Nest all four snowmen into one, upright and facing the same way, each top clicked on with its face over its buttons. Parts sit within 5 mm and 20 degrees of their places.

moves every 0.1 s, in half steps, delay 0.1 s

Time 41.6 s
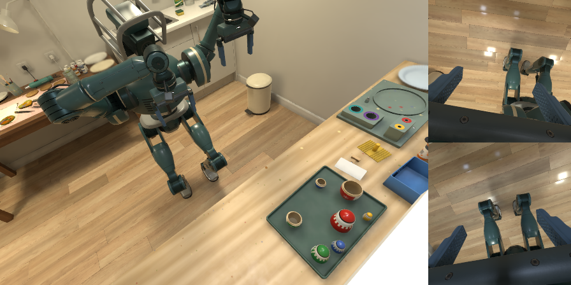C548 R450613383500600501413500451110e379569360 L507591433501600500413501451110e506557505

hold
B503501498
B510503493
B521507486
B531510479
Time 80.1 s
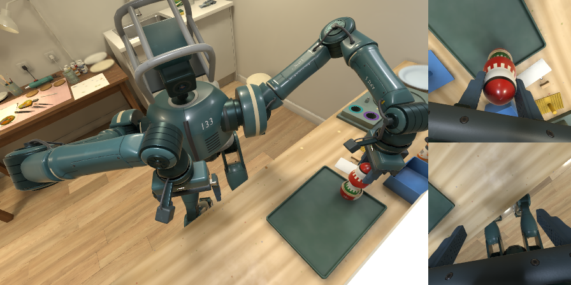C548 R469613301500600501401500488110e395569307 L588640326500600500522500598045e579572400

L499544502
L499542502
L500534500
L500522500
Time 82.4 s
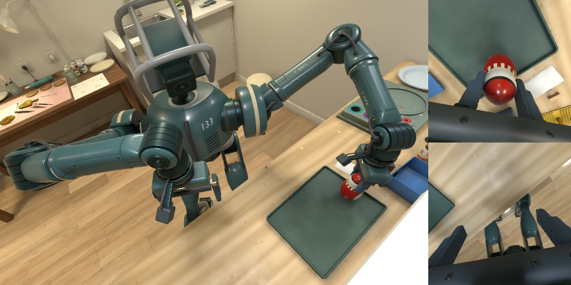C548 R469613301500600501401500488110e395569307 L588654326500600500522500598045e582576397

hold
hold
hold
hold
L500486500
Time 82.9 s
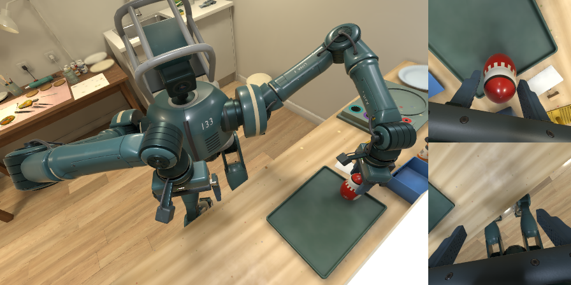C548 R469613301500600501401500488110e395569307 L588654326500600500522500598058e582576398

L500468500
L500448500
L499432502
L491426505
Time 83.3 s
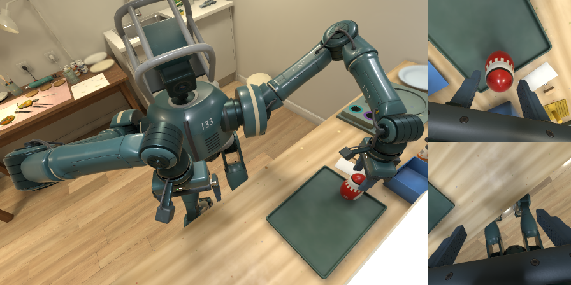C548 R469613301500600501401500488110e395569307 L588646326500600500522500598058e581574399

L481430510
L460448519e481484525
L441466528
L428484536
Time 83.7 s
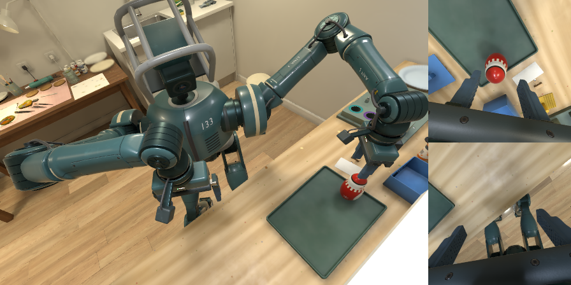C548 R469613301500600501401500488110e395569307 L582633329500600500522500598058e577569403

L422494540
L422500540e492510536
L428500536e503520531
L444502527
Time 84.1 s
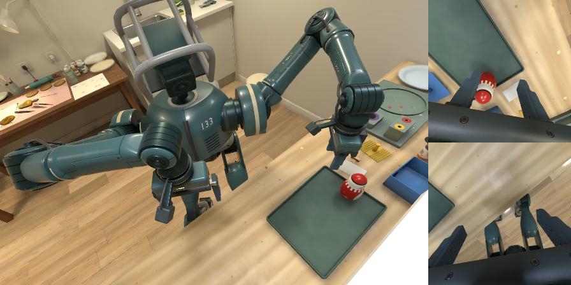C548 R469613301500600501401500488110e395569307 L566631337501600500522500598058e572568411

L462500519
L481500510
hold
hold
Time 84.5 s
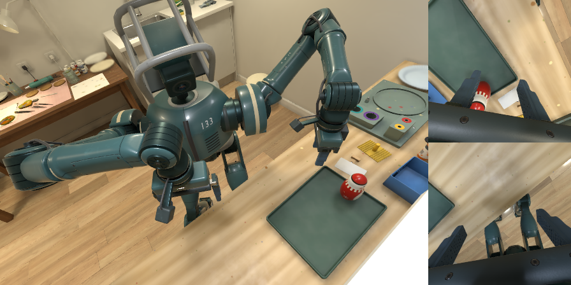C548 R469613301500600501401500488110e395569307 L559631341500600500522500598058e571569415

hold
hold
hold
hold
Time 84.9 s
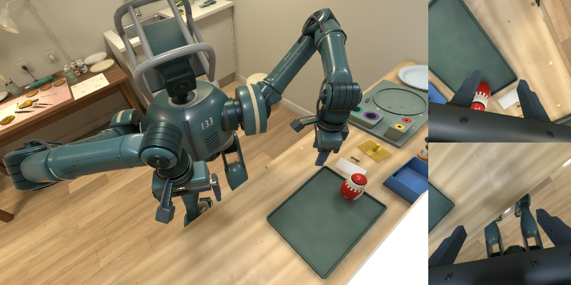C548 R469613301500600501401500488110e395569307 L559631341500600500522500598058e571569414

hold
hold
hold
hold
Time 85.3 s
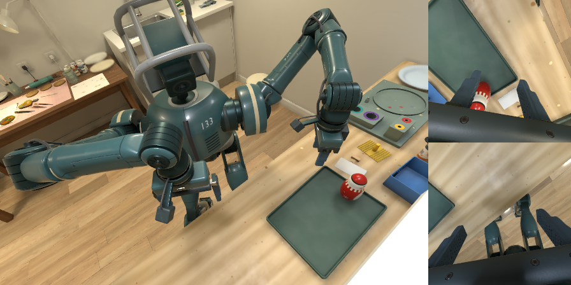C548 R469613301500600501401500488110e395569307 L559631341500600500522500598058e571569414

done
